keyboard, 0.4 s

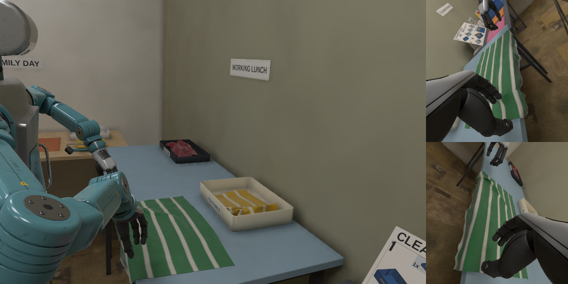R -173 470 753, 15 99 -1, 12 -1 99, 44, tips 15 18 124, 22 76 125, 4 76 125. L -353 469 1134, 11 99 11, -78 1 62, 45, tips 15 -17 124, 21 -76 126, 4 -77 125. Base. Camera 551, 1 24 97, 100 -5 0

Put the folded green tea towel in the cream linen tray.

R> d20 r10 w7 i2 e14 j2 L> d25 r11 w11 k2 q14
